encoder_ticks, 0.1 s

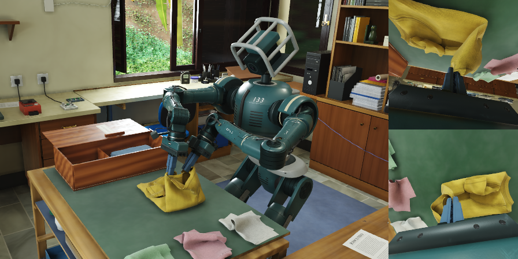R joints 95 2 -92 68 85 -83 -114, 541 54 153, 20 4 -98, 1 -100 -4, 2. L joints 80 27 -84 121 43 -97 88, 470 55 151, 64 1 -77, 0 100 1, 3. Torso joints 344. Base. Camera 1239 1163 764, -55 -77 -32, -82 58 3
3126,2072,1004,2825,3016,1098,756,2,2959,2359,1095,3423,2538,948,3050,3,344,0,0,2048

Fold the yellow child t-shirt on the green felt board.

3126,2071,1004,2825,3016,1098,756,2,2959,2360,1095,3424,2538,949,3050,2,344,0,-29,2048
